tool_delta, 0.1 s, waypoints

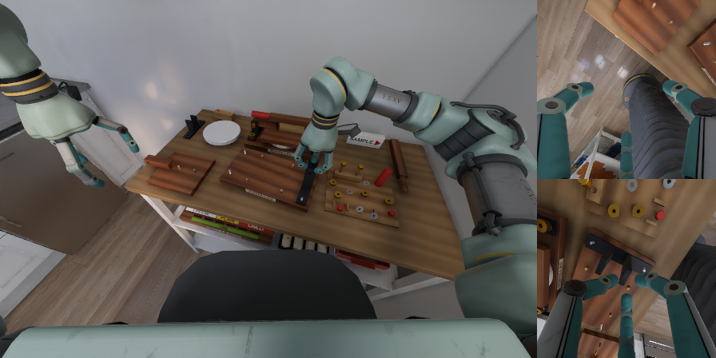R 134 390 382, 2 100 4, -42 5 -91, 28, tips 0 -22 146, 19 11 147, -19 11 146. L -369 285 286, 1 100 0, 65 0 76, 106, tips 0 65 147, 52 -30 147, -52 -30 147. Base. Camera 554, 0 77 64, 100 0 0

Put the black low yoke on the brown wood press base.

R500499490500500500501t500500500i500500500m500500500 L564451542500501465482t500492500i490506500m510506500
